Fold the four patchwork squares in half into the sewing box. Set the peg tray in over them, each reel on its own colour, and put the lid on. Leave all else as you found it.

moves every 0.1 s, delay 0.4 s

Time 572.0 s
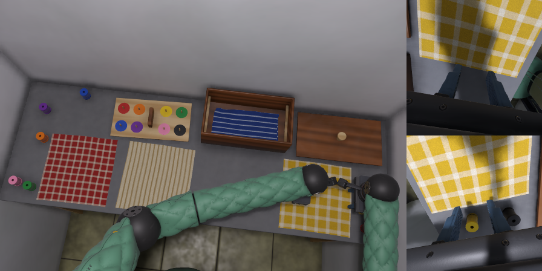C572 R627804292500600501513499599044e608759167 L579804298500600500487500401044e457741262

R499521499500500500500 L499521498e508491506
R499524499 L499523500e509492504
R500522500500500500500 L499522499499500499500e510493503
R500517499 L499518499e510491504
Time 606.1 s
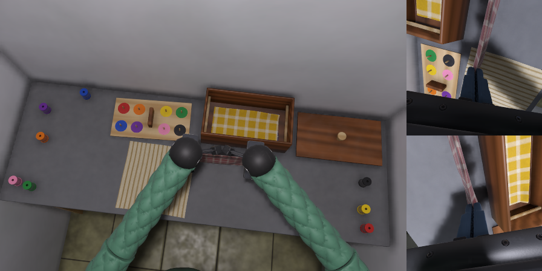C572 R542785321503597525511475596002e614752209 L494786327503597526488526404002e419774216

R517500522498501500500 L516500522498500500500
R510501525498501500500 L510500526498500499500
R505500527498500500500 L505500527498500499500
R503500528498500500500 L503500527498500500500
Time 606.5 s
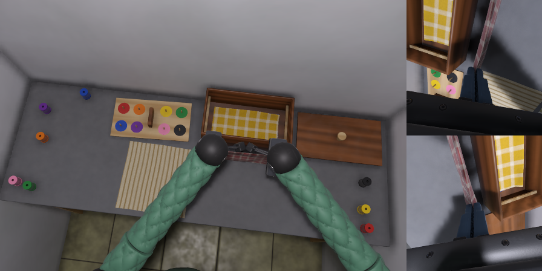C572 R558785325503596527511473596002e624745205 L510786331502596526488527404002e430772222

R502501526498500500500 L503502525498500500500e515485525
R503503525498500500500 L503503525498500500500e515485524
R503506522 L502506522498500500500e512486523
R502509520499500500500 L502508520e511487521
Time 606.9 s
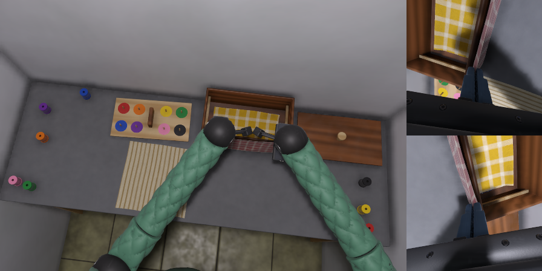C572 R563786336503597523512477597002e622744212 L514787342503597523488523403002e436767232

R501511517499500500500 L501510517499500500500
R501512516499500500500 L501512516499500500500
R501513515499500500500 L501514515499500500500
R501513514498500500500 L500514514499500500500
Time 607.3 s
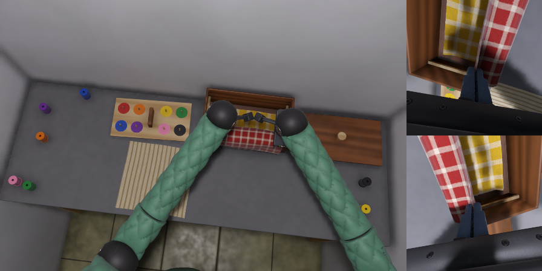C572 R564789347503598520512480597002e618745221 L516790353502598519488520403002e441762240

R501514513 L500514513499500500500
R501514512499500500500 L501514512498500500500
R500515510499500500500 L501515510
R501515510499500500500 L501515509499500500500
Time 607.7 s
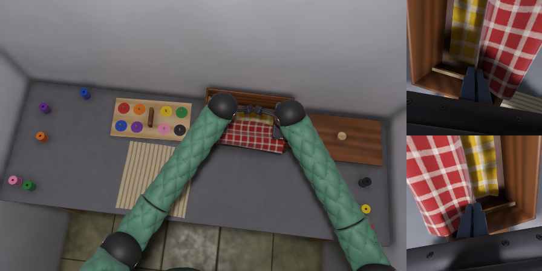C572 R565796354502598517512483598002e614745227 L516796360502598517488517402002e443758246

R501515509 L500515509
R501515509501500500500 L500515509501500500500
R500516509504500500500 L500516509504500499500
R500516509505500499500 L500516509506500499500
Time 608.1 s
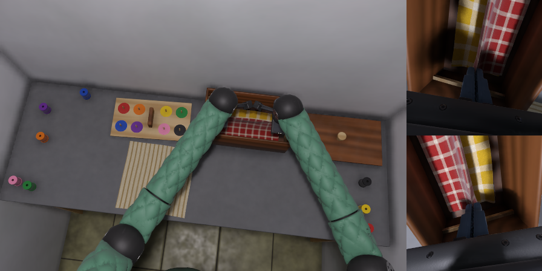C572 R566803360502599515512485598002e610746232 L517803365502599515488515402002e446754250

R500513507507500499500 L500513508507500499500
R500509507508500499500 L500509507507501499500
R501506506507500499500 L500506506507501499500
R500503505506500499500 L500504505506500499500
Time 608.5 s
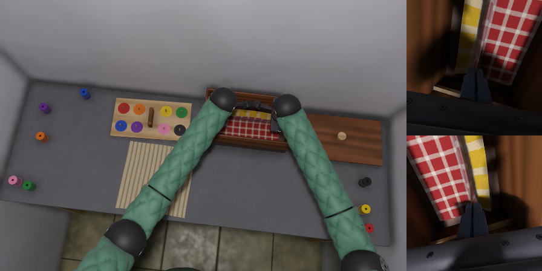C572 R566810364502598517512482598002e606747234 L518811370502598518488518402002e447752253

R500501503505500499500 L500502503505499499500
R499501501 L499501501
L499499500502500500500
R499498500501500500500
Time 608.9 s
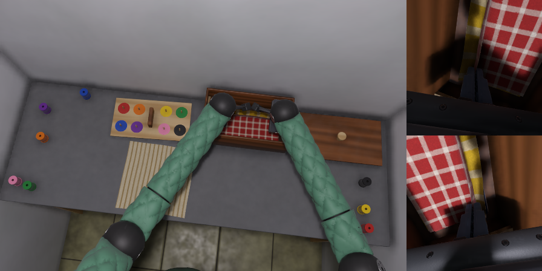C572 R567815367503596527511473596002e605749233 L518815373503596527488527405002e446753252

hold
hold
hold
hold
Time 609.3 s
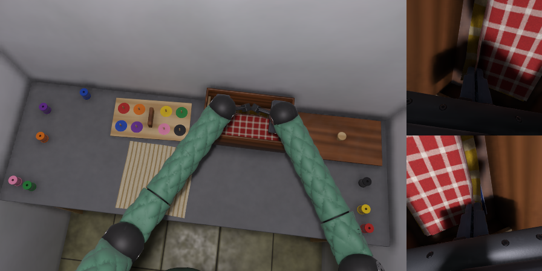C572 R567815368504595530511470595002e605749232 L518816374503595531489531406002e445754251

L498498498
R498498498 L497498498
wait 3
R499498499500500500512 L499498499500500500512
hold
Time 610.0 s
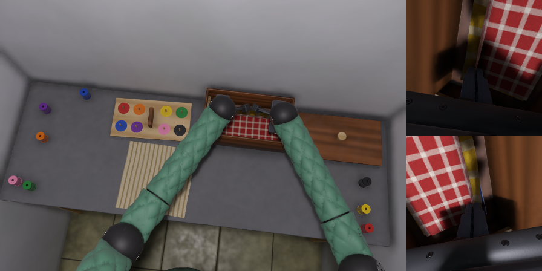C572 R567815368503595531511469595002e605749232 L518816374503595531488531406002e445754251

hold
hold
hold
hold
R499498500 L499498500
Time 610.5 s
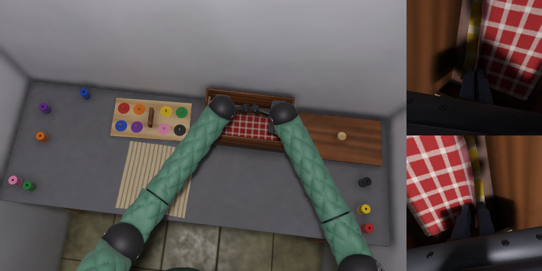C572 R566815368503595530511469595014e605749232 L518816374503595531488531406013e445754251

R499498501501500499500 L499498501
R500498502502500499500 L500498502502500499500
R500498503503500500500 L500497503503500499500
R500497504503500500500 L500497504504500499500
R499497504504500499500 L500496505504500500500
R499497505504500499500 L499497504503500500500
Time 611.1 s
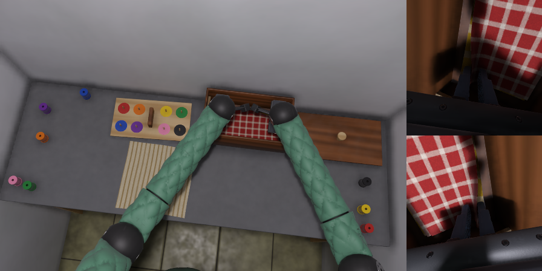C572 R566815369504595531511469594014e605749232 L518816374503595531488531406014e445754251

R500497504504500499500 L500496505503500499500
R500495504 L500496504503500499500
R500494502502501500500 L500494503503500499500
R499490501 L499490502
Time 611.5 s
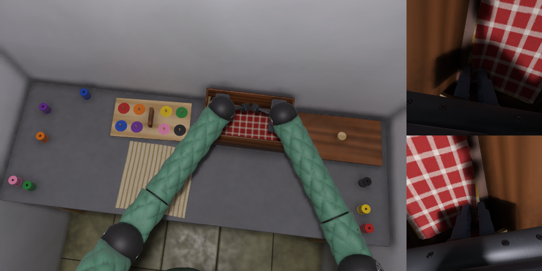C572 R567815371504593535511465593014e605750231 L518815376504594535489535407014e445754251

R499486499 L499485499500500500500
R499480498499500500500 L499480498499500500500
R499477497498500500500e499497508 L499477497498500501500
R499474496497500500500 L498474495497500501500
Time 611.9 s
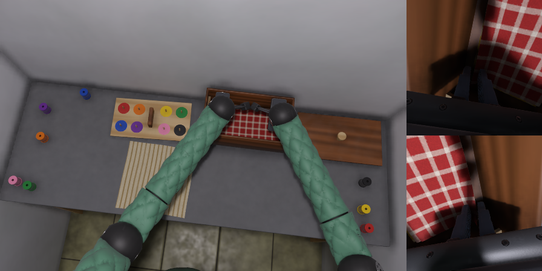C572 R567814373505592539511461591014e605750231 L518814378505592539489539409014e444754251

R498472494496500500500 L498471493496500500500
R499470491495500501500 L498471491495500500500
R498468489495500501500 L498468490494500501500
R497468487494500501500 L498468487494500501500
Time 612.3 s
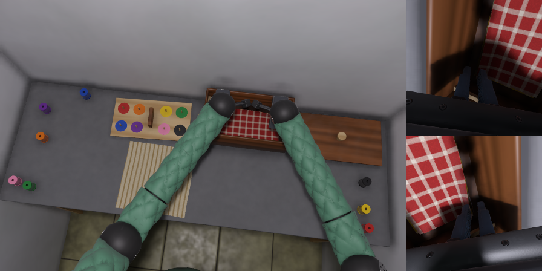C572 R567807372505592538511462592014e606749232 L518807378505592538489538408014e444754252

R497471485494500501500 L497470485494500501500
R497475483494500500500 L497476483495500501500
R497480482495500500500 L497480483496500501500
R497485483496500501500 L497485483496500500500e507498499
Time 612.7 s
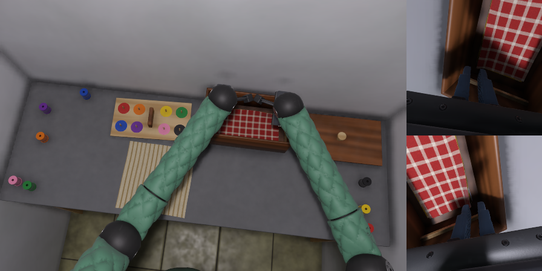C572 R566795369504595532512468594014e610746233 L518795375504595531489532406014e443753253

R498489486497500501500 L497489486496500500500
R498491490498500500500 L498492489
R498494493498500500500 L498494493
R498497496 L498496496499500500500
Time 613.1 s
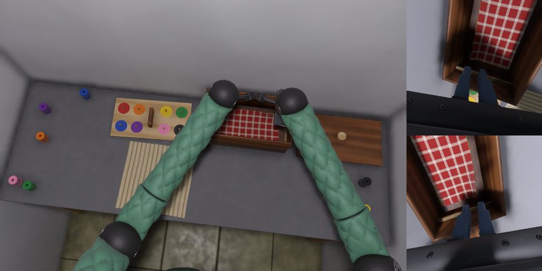C572 R565785363504597524512475596014e613743233 L517785368503597525488525404014e443754252

hold
L499498499
R499498498
hold
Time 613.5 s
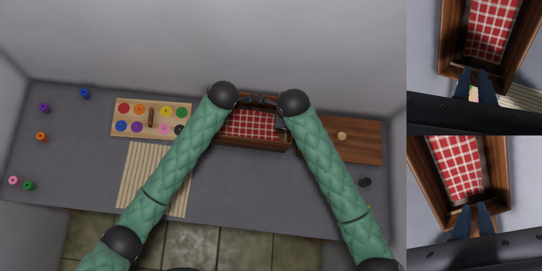C572 R565782358503598521512479597014e615742232 L516782364503598521488521403014e444755250

R499497499e489508503
Re478517501
Re471522499
Re470521499
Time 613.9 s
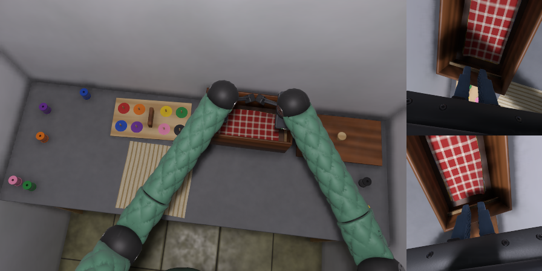C572 R565782358503598521512479597014e615742232 L516782364503598520488520403014e444755250

Re469520499
Re467520500
Re466519500
R499499499e473513502
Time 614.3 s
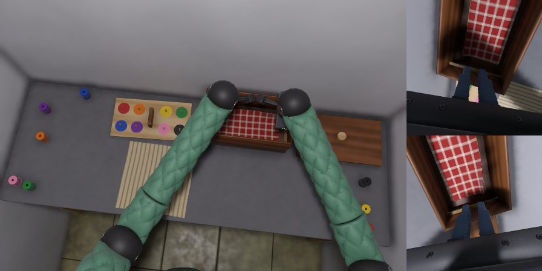C572 R565782358502598521512479597014e608748230 L516782364503598520488520403014e444755250

Re487505504
hold
hold
hold
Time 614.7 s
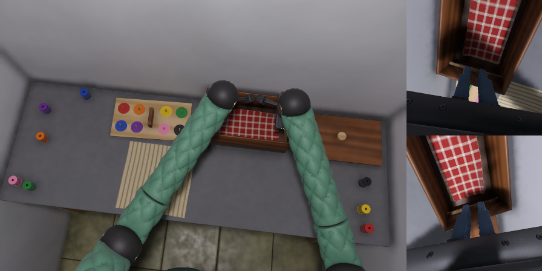C572 R565782358502598521512479597014e596757227 L516782364503598520488520403014e444755250

hold
R496498496500500500530 L496498497500500500530
R493498494 L493499494
R487499490 L487500490501500500500
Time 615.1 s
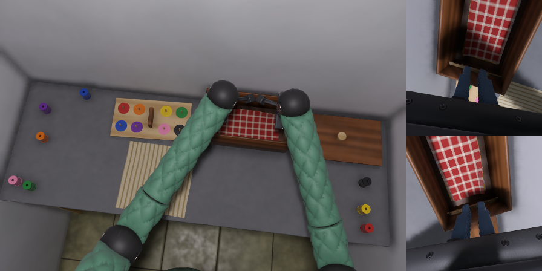C572 R565782358503598521512479597014e593759227 L516782364503598520488520403014e444755250

R481500485501500499500 L481500485
R474501479 L474501480501500500500
R469500476501499500500 L469500476501500500500
R465502473502499500500e486511485 L464502473501500500500
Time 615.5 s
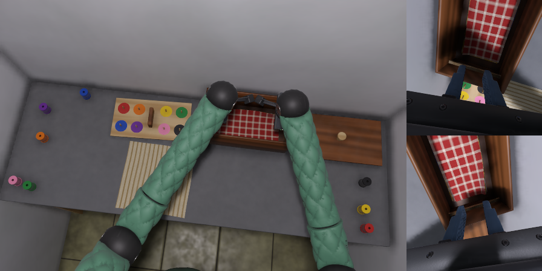C572 R564782357502598521512479597041e592759226 L515782363503598520488520403042e443756249

R464503472e484512485 L464503473502500500500
R463505471e483511486 L463505473
R463506472 L462507473500500500500
R462508473498500500500 L462508473498500500500
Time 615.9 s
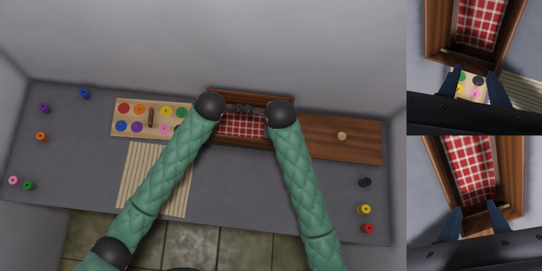C572 R554783349503598522512478597044e590762221 L505783355503598522488522403044e434762242

R462508474497501501500 L462509474496500500500e477509480
R461510473496501501500 L461510474496501501500e478508480
R463510474496500500500 L462510475496501501500
R461511473496500500500 L462511474496500501500
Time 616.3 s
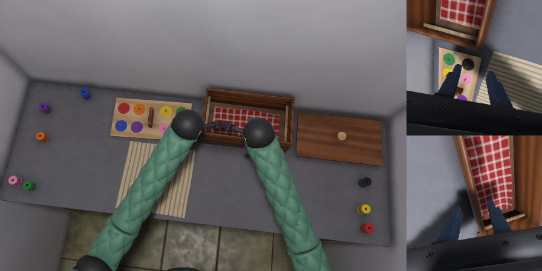C572 R539785337503597523511476597044e584767213 L490785344503597524488524404044e421769230

R462510474496501501500 L461511475496500501500
R461510475496501501500e474509494 L462511476496501501500
R461511475496500500500e473508494 L461512476495501500500
R461513476495500500500e473507495 L462512477495500500500
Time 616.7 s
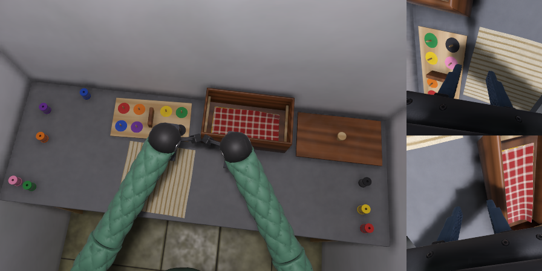C572 R523789326503598518512481597044e576771208 L474789333502598519487519403044e411773219

R461514478495500501500 L460514478495500501500
R463514483495500501500 L463514484495500501500
R463515487495500501500 L463516488494500501500e482499491
R470514493495500501500 L470514494495500501500e488498496
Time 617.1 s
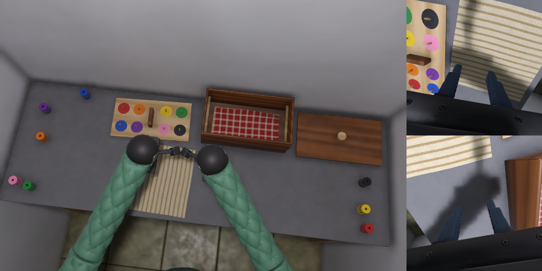C572 R507794316502599513513487598044e567775204 L458794323502599513486513402044e399775209

R477512497495500501500 L477512497496500501500e491498500
R486508499 L485508499497500501500
R491504499499500501500 L491505499
R497501499 L496500499499500500500
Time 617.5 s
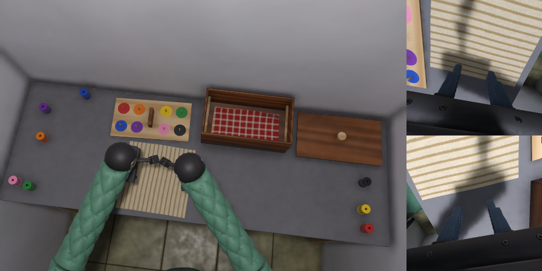C572 R491801308501600505513495599044e556777202 L442801315501600505486505401044e389775202

hold
R501499499500500500500 L501498499
hold
hold
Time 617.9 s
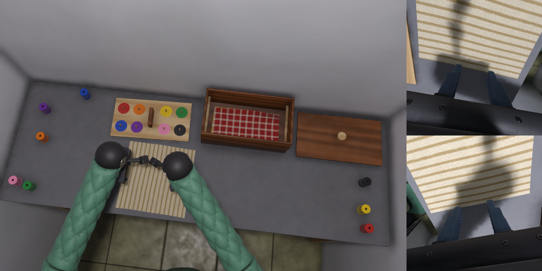C572 R483805308500600500513499599044e550777204 L434806315500600501486501401044e385775201

hold
R501499499 L502499499
R502499499 L503499499
hold
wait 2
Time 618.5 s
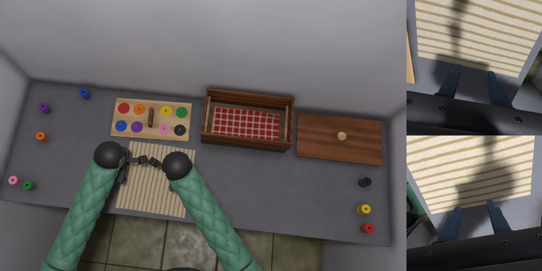C572 R483806308500600500513500599044e550777204 L434806315500600500486500401044e385775201

R501501500 L500501500
R501505500 L500504499
R501510499 L500509499
R500514499 L501514499
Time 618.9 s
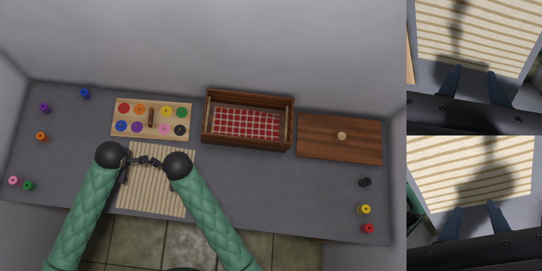C572 R483806308500600500513500599044e550777204 L435806315500600500486500401044e386775201

R500519499 L501520499
R500522500 L501522499
R501521500500501500500 L500521499
R501516500 L500516499
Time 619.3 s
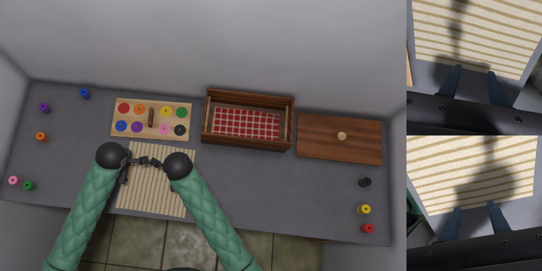C572 R483809308500600500513500599044e551777203 L434809315500600500486500401044e385775201

R501511499 L500511499
R500507499 L501507499
Re495500502
hold
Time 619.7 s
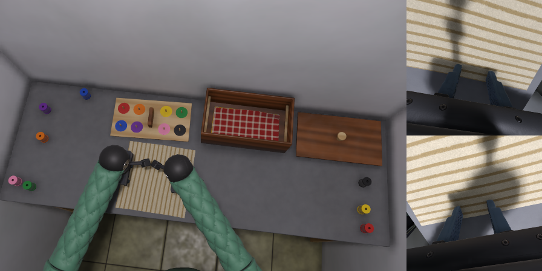C572 R483818308500600500514500599044e551778202 L434818315500600500486500401044e385775199

L500498499500500501500
Le505501503
hold
hold
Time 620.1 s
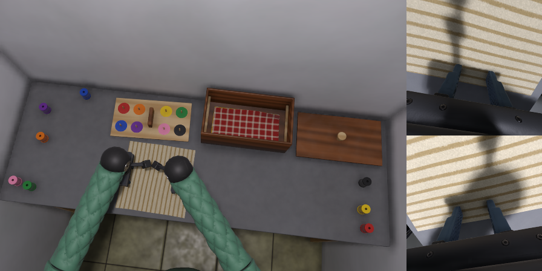C572 R483821308500600500514500599044e550778202 L435821315500600500486500401044e386775199

R501499499
R501500499 L501500499
R501501499 L501501499
R500502499 L500502499
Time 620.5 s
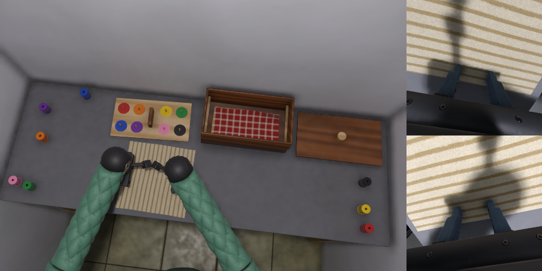C572 R483821308500600500514500599044e550778201 L434821315500600500486500401044e387775199

R500502499 L500502499
R500502499 L500502499
hold
hold
hold
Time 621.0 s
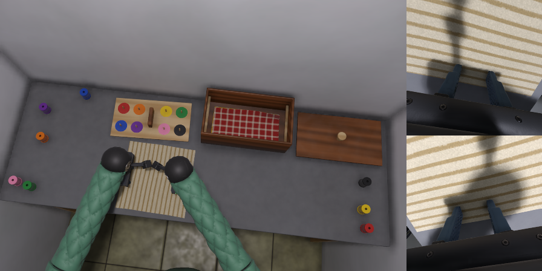C572 R483822308500600500514500599044e550778201 L435821315500600500486500401044e387775199

hold
R500502499500500500490 L500502499500500500490
R500502499500500500490 L500501499500500500490
R500502499500500500490 L500501499500500500490
R501501499500500500490 L500501499500500500490
R501501499500500500490 L500501499500500500490
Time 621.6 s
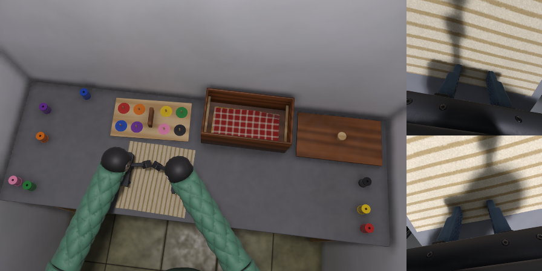C572 R483822308500600500514500599044e550778202 L435821315500600500486500401044e387775199

R500502499500500500490 L500502499500500501490
R500501499500500500490 L500501498500500501490
R500501499500500500490 L500501498500500500492
R501502499500500500492 L500502498500500500493
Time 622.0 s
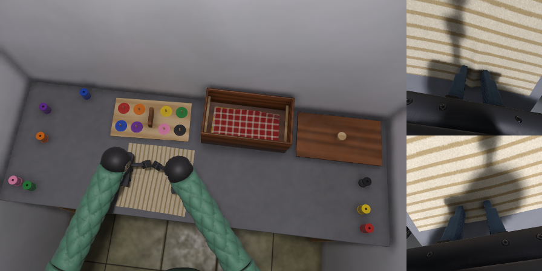C572 R483822308500600500514500599033e550778202 L435821315500600500486500401025e386775199

R501502499500500500492
R501501499500500500492 L500501498500500500495
R501501499500500500493
R501502499500500500495
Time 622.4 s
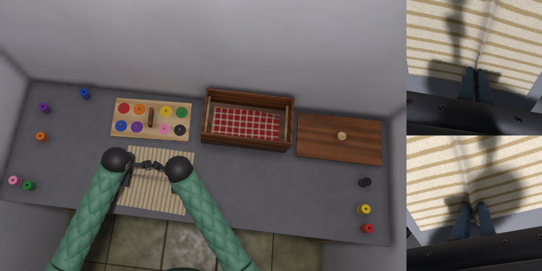C572 R483822308500600500514500599015e550778202 L435821315500600500486500401006e386775199

L500502498
hold
hold
hold
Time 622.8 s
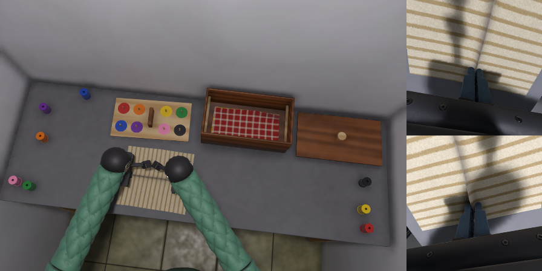C572 R483822308500600500514500599005e550778202 L435821315500600501486501401002e386775198

hold
hold
L500501499
R501501498
hold
L500502498
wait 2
R501499499 L500499498
R501496499 L500496498
R500490499501500500500 L500490499501500500500
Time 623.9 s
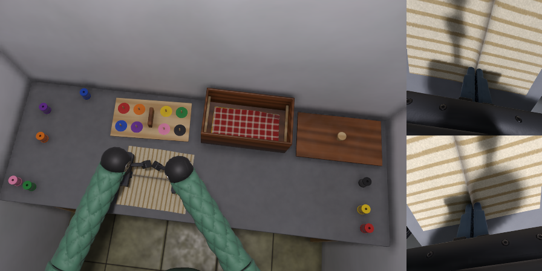C572 R483822308500600500514500599002e550778202 L435821315500600500486500401002e386775198

R500483499503500500500 L501483499503500500500
R501477498504500499500 L501477499504500500500
R501473498504500499500 L501473498504500500500
R500468499504500500500 L501468499504500499500
R500466500505500500500 L501466499505500499500e499499502
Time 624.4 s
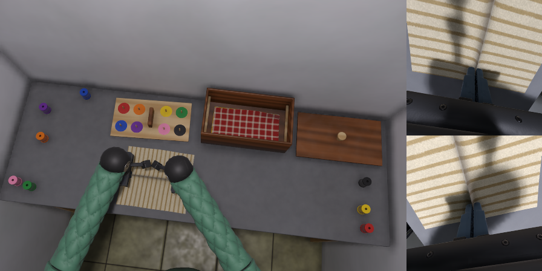C572 R483819308500600501514499599002e550778202 L434819315500600501486501401002e386775198

R500465500505500499500 L500465500505500499500e500499502
R502464500505500499500 L502464499505500499500e500499504
R507465500505499499500 L507465500505500500500e502499507
R514468501505499499500 L514468501505500500500e506500509
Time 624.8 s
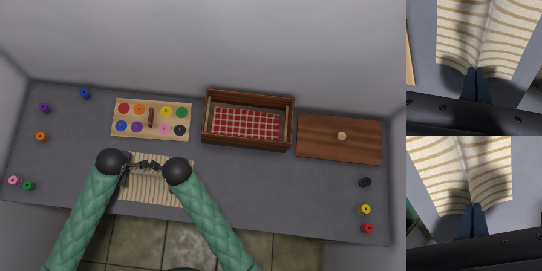C572 R483807308501600507514493599002e552778201 L435807315501600508486508401002e384775197

R525477503504500499500 L525477503504500499500e515502512
R536487506503500500500 L536486505503500499500e524503515
R545493507502500500500 L546493506502500500500e530503517
R549496507502500500500 L548495507502499500500e532502518
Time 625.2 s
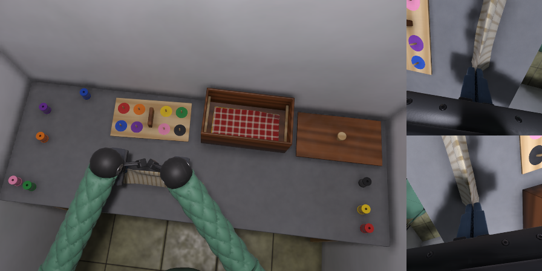C572 R485793308502599515513485598002e554777203 L436793315502599515486515402002e383775197

R548497507502500500500 L548497506502500500500e532501517
R548497507502499499500 L549496506503500500500e533500517
R548496507502499499500 L548496507e533499517
R547496507503500499500 L546497506502499499500e533498516
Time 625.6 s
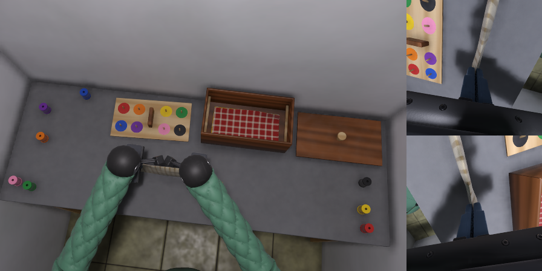C572 R500788311502598519513481597002e564776202 L452788317502598519486519403002e392776202

R546496507e526492494 L546497506502500499500e532498516
R546496507502500500500e525492495 L546496506503500499500e533497516
R546497507502500500500e526490495 L547496506
R547497507502499499500e527489496 L547496507502500499500
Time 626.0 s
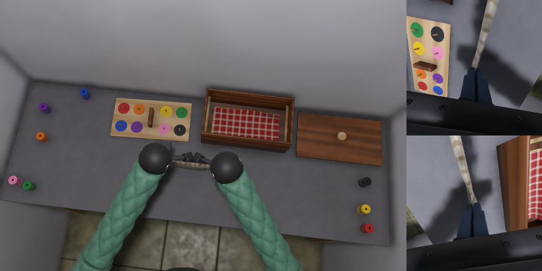C572 R521787315503598521512479597002e578772199 L473787321502598521487521403002e405776208

R544496508502499499500 L543497508502499500500
R541496510502500499500 L541497509502499500500
R533497514 L533497513502500499500
R526499518 L526499517
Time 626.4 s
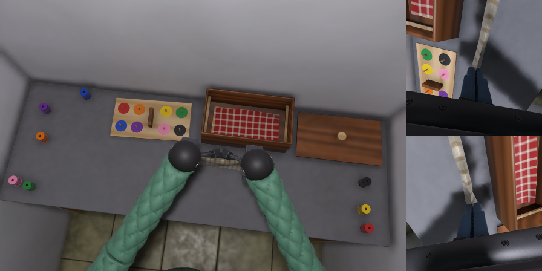C572 R541786318503597524512476596002e589769196 L493786324503597524487524404002e419775214

R517499522500500500500 L516500522499500500500
R512499526498500500500e497497526 L512500525498500500500e511485533
R507500527e493498530 L507500527498500500500e500483538
R503501527498500500500e492497531 L503500527498500500500e501483535
